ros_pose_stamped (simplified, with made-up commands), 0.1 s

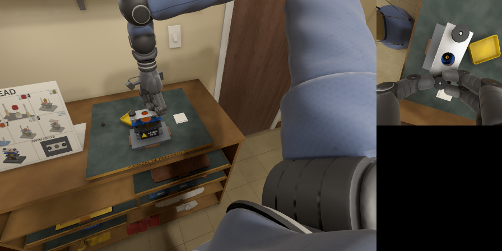R 625 -240 165, 0 0 -100, 100 2 0, 15, tips 0 -20 158, 15 15 160, -15 20 161. Base. Camera 123 -52 588, 58 -41 -70, -57 -82 0
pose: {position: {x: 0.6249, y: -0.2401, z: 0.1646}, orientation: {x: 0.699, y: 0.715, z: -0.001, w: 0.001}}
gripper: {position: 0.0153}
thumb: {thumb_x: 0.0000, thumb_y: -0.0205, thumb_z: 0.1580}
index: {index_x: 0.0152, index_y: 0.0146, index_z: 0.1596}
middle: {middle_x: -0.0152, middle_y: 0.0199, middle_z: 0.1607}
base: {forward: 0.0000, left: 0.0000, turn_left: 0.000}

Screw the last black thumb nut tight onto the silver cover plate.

pose: {position: {x: 0.6253, y: -0.2421, z: 0.1645}, orientation: {x: 0.698, y: 0.716, z: -0.001, w: 0.000}}
gripper: {position: 0.0009}
thumb: {thumb_x: 0.0000, thumb_y: -0.0195, thumb_z: 0.1570}
index: {index_x: 0.0152, index_y: 0.0136, index_z: 0.1591}
middle: {middle_x: -0.0152, middle_y: 0.0169, middle_z: 0.1597}
base: {forward: 0.0000, left: -0.0001, turn_left: 0.000}
